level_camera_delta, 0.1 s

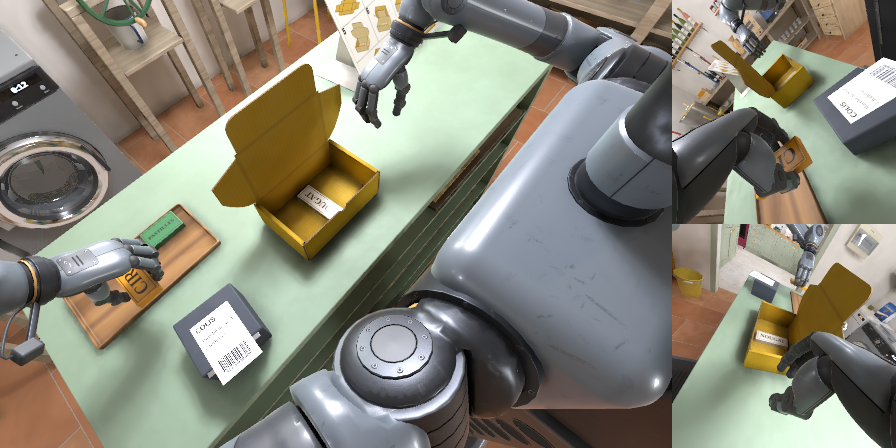R 63 507 538, 8 99 -14, -89 1 -46, 34, tips 17 21 124, 26 72 125, 6 72 125, -15 72 121. L -381 522 188, -7 100 6, -67 -1 -74, 39, tips 16 -18 123, 26 -74 124, 6 -74 124, -15 -74 121. Base. Camera 646, -7 87 48, 100 8 0

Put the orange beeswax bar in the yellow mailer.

R500500500500500500501t500500500i500500500m500500500r500500500 L553499501500500499485t503476494i499513497m500507498r500504499 B500500500
